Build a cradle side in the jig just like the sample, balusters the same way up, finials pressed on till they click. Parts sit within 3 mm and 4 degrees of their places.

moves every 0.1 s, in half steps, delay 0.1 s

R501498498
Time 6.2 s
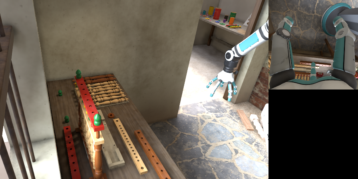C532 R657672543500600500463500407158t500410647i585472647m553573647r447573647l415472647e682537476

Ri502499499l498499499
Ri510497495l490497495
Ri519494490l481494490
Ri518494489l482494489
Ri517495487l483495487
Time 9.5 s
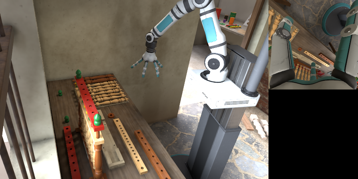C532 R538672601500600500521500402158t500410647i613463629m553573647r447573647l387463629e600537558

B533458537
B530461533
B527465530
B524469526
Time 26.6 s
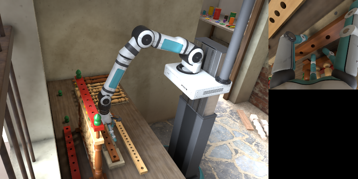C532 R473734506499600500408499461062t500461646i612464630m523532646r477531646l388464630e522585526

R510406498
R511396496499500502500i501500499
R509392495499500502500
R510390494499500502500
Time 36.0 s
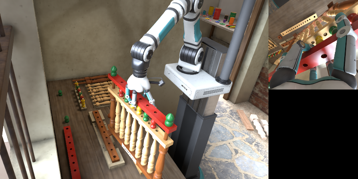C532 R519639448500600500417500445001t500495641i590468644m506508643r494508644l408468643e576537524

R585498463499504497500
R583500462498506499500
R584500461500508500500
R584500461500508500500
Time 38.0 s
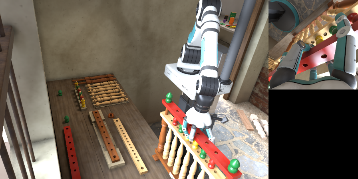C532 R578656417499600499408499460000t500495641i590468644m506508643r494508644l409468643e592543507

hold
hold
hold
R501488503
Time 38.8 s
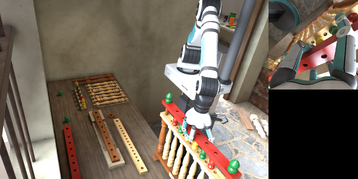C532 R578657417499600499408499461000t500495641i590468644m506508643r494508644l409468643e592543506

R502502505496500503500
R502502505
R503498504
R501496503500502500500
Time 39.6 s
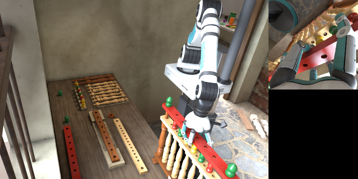C532 R578662417497600497408497462000t500496640i590468644m506508643r494508644l409468643e592544505

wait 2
R500502504t500505497i499502501m496494496r505493496l501502501
Rt500500501i500500501m500499500r500499500l501500500
Rt500499500i500501500m500501500r500501500l501500500
Ri499501500r500500499l500501500
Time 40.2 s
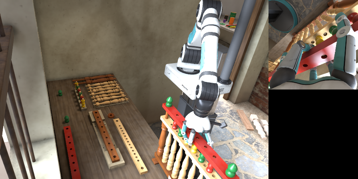C532 R578662417497600497408496462002t500495641i591467644m506509644r494509645l408467643e592544504

R498500504500500500500t500499499i500501500m500500499r500500499
R499500502i500501500m500500499
Rt500494500i501501500m503503499r497503499l499501500
Rt500487503i509500495m507509501r493509500l492500496
Rt500482505i512500493m510513502r490514501l486499492
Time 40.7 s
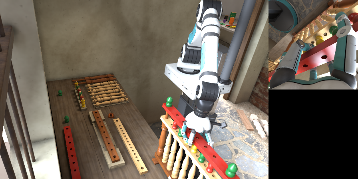C532 R578662417497600497408496462007t500492641i591467643m508511644r492511644l408467642e592544504

Rt500484504i520497487r492511502l485499491
Rt500490503i516498489m505506502l483498488
Rt500495501i512498490r498502501l486498488
Rt500495501i509498491m502503501r498503501l489498489
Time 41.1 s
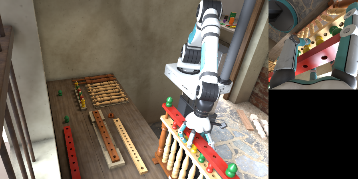C532 R578662417497600497408496462040t500473646i611464631m517523646r483523646l391465632e592544504

Rt500493501m504505501r496505501
Rt500490500i506498494m505508500r495508500l495499495
R498496504t500489500i499500500m506509500r494509500l496499496
Ri495501505
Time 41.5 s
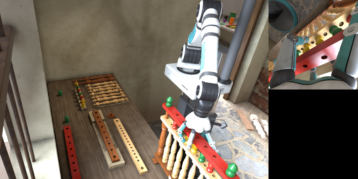C532 R578662417497600497407496462054t500465647i619462623m521528647r480528647l383463625e592544504

Ri496501504m503504500r497504500l500499500
R501498503i496501504l501500501
Ri498500502l502501502
Ri498500502l502501502
R499496502i498501502
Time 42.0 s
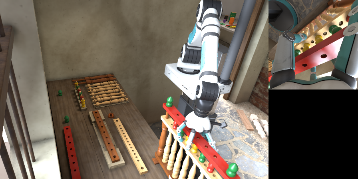C532 R578662417497600497408496462070t500457647i614463628m525535647r475535646l383462624e592544505

R498492504
R498490504
R499490502l500500501
R499492502i499501501l501500501
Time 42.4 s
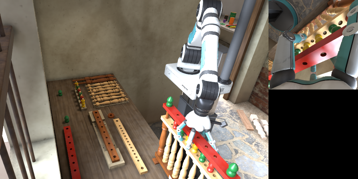C532 R578661418497600497408496462070t500457647i612463630m525535647r475535646l384462625e592544505

R499492502l503501503
R499492502i500501501l505502505
Ri501501500l503502503
R501496503i501500499l504502503
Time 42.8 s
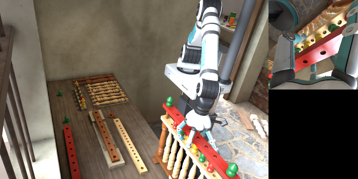C532 R578660417497600497407496462070t500457647i612464630m525535647r475535646l389463631e592543505

R501496503l503502503
Ri498500501l500501500
Ri498501502l496500497
hold
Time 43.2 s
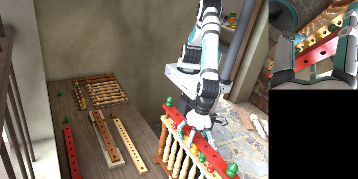C532 R578659417497600497408496462070t500457647i608464633m525535647r475535646l394465635e592543506

Ri502500498l495499496
R499494502l496499496
R499486502i503500497l496499496
R498470504i506499495l496499496
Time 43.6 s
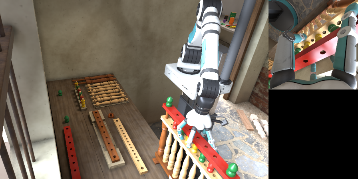C532 R578659417497600497408496462070t500457647i607465634m525535647r475535646l390464632e592543506

R498452504i507499493l495499495
R500440504i507499493l495499495
R499434506i506499494l495499494
R493434519500498500500i505498495l496499496
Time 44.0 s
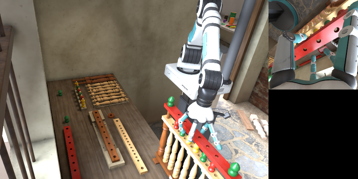C532 R578648418497600497408496462070t500457647i611465631m525535647r475535646l388464630e593540510

R484436537497496501500i504498496l497499497
R476440558496492503500i502499498l498499498
R467442577494488504500i499500500l499499499
R463446586493482505500l500499500
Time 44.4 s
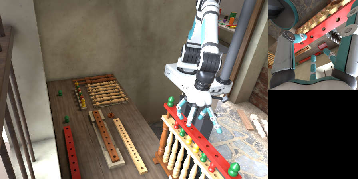C532 R574635426496600495409494458070t500457647i614463628m525535647r475535646l387464629e593535521

R458452591492476507500
R454460589493472510500
R448468588494470513500
R445480586495468515500i500500501
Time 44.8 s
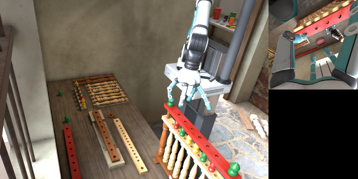C532 R564626445492599487419486443070t500457647i612463629m525535647r475535646l387463629e596528543

R441494585499466515500
R437508583502466514500i500500501
R435520579506468514500
R435530579509468513500
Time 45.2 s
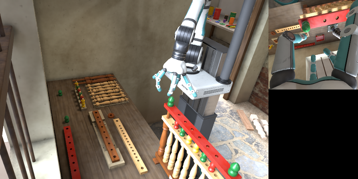C532 R551626463485597483438477425070t500457647i612463630m525535647r475535646l387463629e601527558

R436538578512470512500i501500499
R437546574515470510500
R438552572517470506500
R441558571518472504500
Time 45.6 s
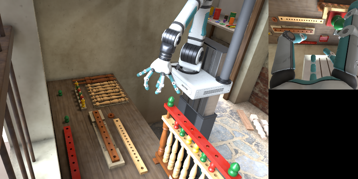C532 R538634479482598488459481411070t500457647i611464631m525535647r475535646l387463629e603527561

R444564569519472502500
R446568565519470498500
R447570563518470495500
R449572560519470494500
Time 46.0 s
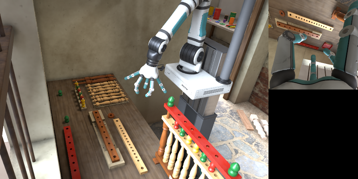C532 R526649494484599497480494402070t500457647i611464631m525535647r475535646l387463629e597527554

R450576553517468493500
R450578549515466492500
R450578544513466491500
R446578538511466492500
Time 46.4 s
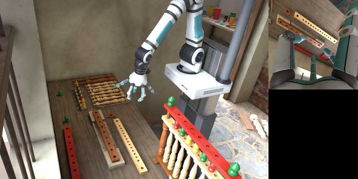C532 R515665505491599505505506400070t500457647i611464631m525535647r475535646l387463629e582530544

R444580533509466491500
R447574527506468492500
R451566523504472495500
R461550517501478498500
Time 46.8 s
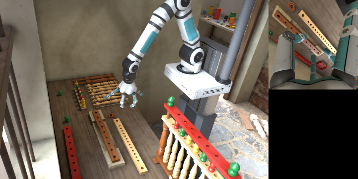C532 R503682511496599509529510405070t500457647i611464631m525535647r475535646l387463629e563538536

R475532510501486498500
R488516505500492500500
hold
R501498503
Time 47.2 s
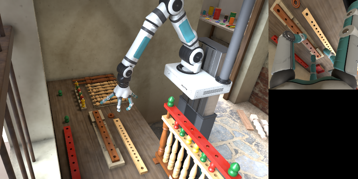C532 R498689513496599509539510408070t500457647i611464631m525535647r475535646l387463629e554543534

hold
hold
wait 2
R499500502
hold
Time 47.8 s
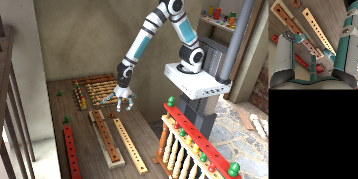C532 R498689513496599509539510408070t500457647i611464631m525535647r475535646l387463629e554543534

R501500503
hold
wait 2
B498496500
B494490500
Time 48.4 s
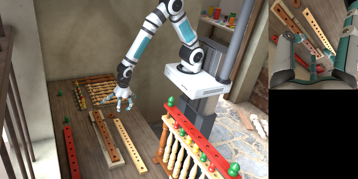C532 R498689513496599509539510408070t500457647i611464631m525535647r475535646l387463629e554543533

B490482500
R501498507500500500500 B486475500
R502498505 B482468500
R501498503 B478462500
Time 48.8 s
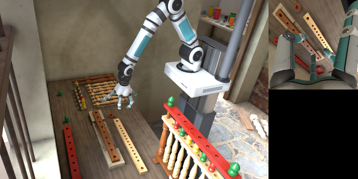C532 R499689521496599510539510408070t500457647i611464631m525535647r475535646l387463629e555543541

B476457500
B474453500
B472450500
B471447500
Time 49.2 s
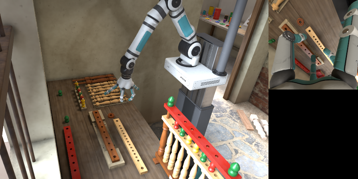C532 R502689541496599510539511408070t500457647i611464631m525535647r475535646l387463629e557543562

B470446500
B470446501
B470447501
B471449500
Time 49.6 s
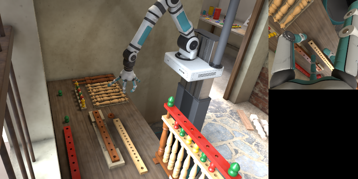C532 R505689568496599510539510408070t500457647i611464631m525535647r475535646l387463629e560543588

B473452500
B476456500
B478461500
B481467500
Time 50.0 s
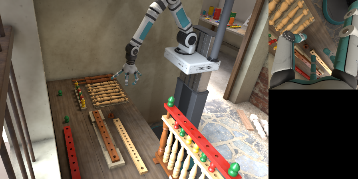C532 R508689592496599510539510408070t500457647i611464631m525535647r475535646l387463629e563544612

B485473500
B489480500
B493487500
hold
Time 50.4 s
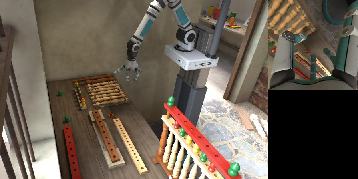C532 R509689606496599509539510408070t500457647i611464631m525535647r475535646l387463629e564544626

hold
hold
hold
hold
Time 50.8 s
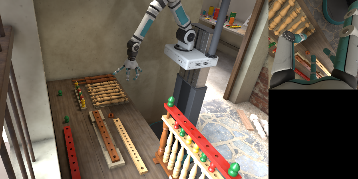C532 R509689607496599510539511408070t500457647i611464631m525535647r475535646l387463629e565544627

hold
hold
hold
R492502512t500502500m499499500r500499500
